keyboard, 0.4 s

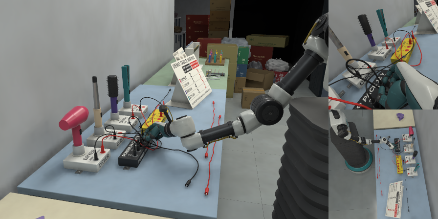R -92 526 1084, -80 59 -1, -3 -2 100, 1, tips 19 34 107, 18 57 108, 7 45 62, -10 43 55, -22 42 51. Base. Camera 1379, 0 34 94, 100 0 0

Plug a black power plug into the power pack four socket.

> d1 f4 s1 x1
